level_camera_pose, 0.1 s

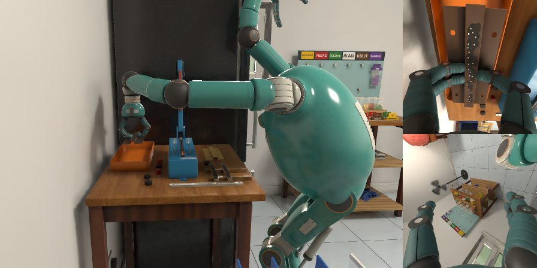R 407 -243 1479, 65 71 27, -75 66 4, 126, tips 0 -75 146, 12 74 147, -12 74 147. L -270 290 1220, 1 100 -1, 100 -1 8, 16, tips 0 19 128, 12 -15 130, -12 -15 130. Base. Camera 381, 0 21 98, 100 -1 0
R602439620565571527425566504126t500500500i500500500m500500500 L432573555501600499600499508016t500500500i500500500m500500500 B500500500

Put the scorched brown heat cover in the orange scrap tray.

L431578555500600500600500508001t500495498i500505498m500505498
